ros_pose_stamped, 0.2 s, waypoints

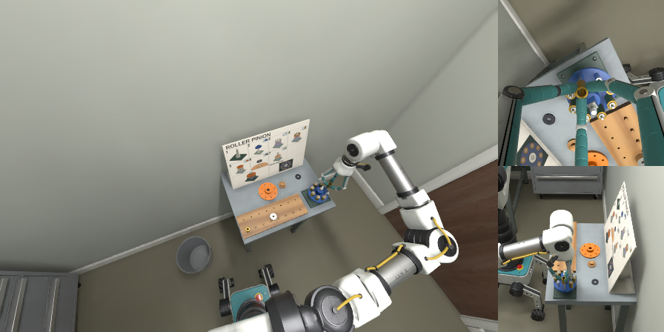R 478 -487 918, 0 0 -100, -61 79 0, 12, tips 0 -12 199, 12 6 199, -9 6 199. Base. Camera 194 -27 1724, 50 -12 -86, -24 -97 -1
pose: {position: {x: 0.4782, y: -0.4871, z: 0.9180}, orientation: {x: 0.322, y: -0.947, z: 0.000, w: 0.002}}
gripper: {position: 0.0116}
thumb: {thumb_x: 0.0000, thumb_y: -0.0120, thumb_z: 0.1986}
index: {index_x: 0.0120, index_y: 0.0064, index_z: 0.1991}
middle: {middle_x: -0.0092, middle_y: 0.0062, middle_z: 0.1989}
base: {forward: 0.0000, left: 0.0000, turn_left: 0.000}

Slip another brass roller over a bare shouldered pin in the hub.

pose: {position: {x: 0.4785, y: -0.4872, z: 0.9155}, orientation: {x: 0.322, y: -0.947, z: 0.000, w: 0.002}}
gripper: {position: 0.0000}
thumb: {thumb_x: 0.0000, thumb_y: -0.0038, thumb_z: 0.1961}
index: {index_x: -0.0029, index_y: -0.0010, index_z: 0.1931}
middle: {middle_x: 0.0040, middle_y: 0.0006, middle_z: 0.1939}
